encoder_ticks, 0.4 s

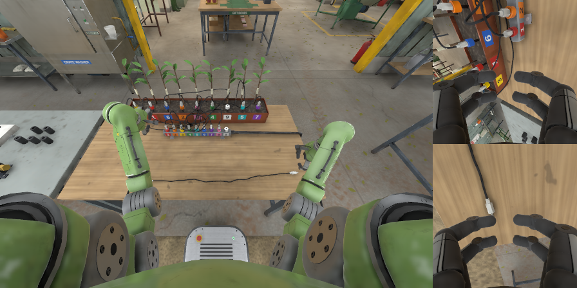R joints 34 -9 59 66 65 -151 38, 445 -426 875, 6 1 -100, 99 -14 6, 24, tips 18 -20 130, 18 20 131, -18 20 131, -18 -20 130. L joints 18 -3 51 82 38 -109 10, 616 357 984, 62 14 -77, -78 20 -59, 24, tips 18 20 130, 18 -20 131, -18 -20 131, -18 20 131. Torso joints 682. Base. Head 0 55. Camera 106 0 1518, 57 0 -82, 0 -100 0
2431,1951,2718,2801,2792,334,2478,24,18,-20,130,18,20,131,-18,20,131,-18,-20,130,2254,2011,2626,2978,2484,808,2157,24,18,20,130,18,-20,131,-18,-20,131,-18,20,131,682,0,0,2048,2049,2673

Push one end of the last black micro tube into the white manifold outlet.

2453,1942,2751,2741,2749,349,2398,24,18,-20,130,18,20,131,-18,20,130,-18,-20,131,2248,2031,2579,3005,2470,783,2139,24,18,20,131,18,-21,131,-18,-20,131,-18,20,131,685,0,0,2048,2048,2673
